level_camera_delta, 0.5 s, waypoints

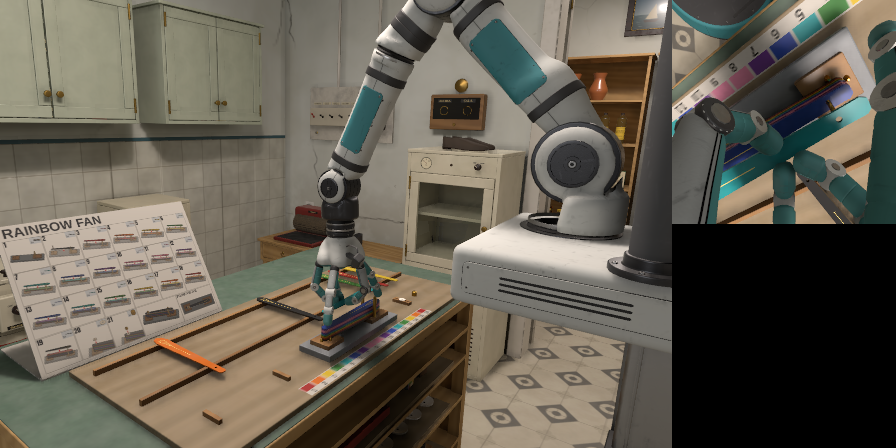R 23 382 951, 5 100 -3, -81 6 58, 15, tips 0 -16 132, 94 -30 143, 9 12 132, -9 13 132, -94 -31 142. Base. Camera 480, 0 21 98, 100 -2 0

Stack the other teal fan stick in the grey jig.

R500526500499500500485t500504497i500500500m500498499r500497499l500500500 B500500500
